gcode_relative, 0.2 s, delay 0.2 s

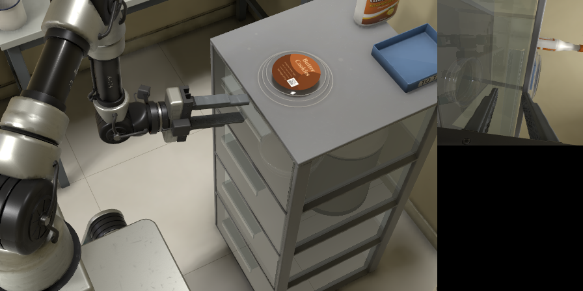R 517 203 184, 96 -21 -18, 17 -3 98, 47. Camera 87 -554 1269, 26 52 -81, 89 -46 -1

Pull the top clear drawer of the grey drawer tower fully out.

G91 G1 X-5.6 Y0.2 Z0.0 A0.0 B0.0 C0.0 S0.0
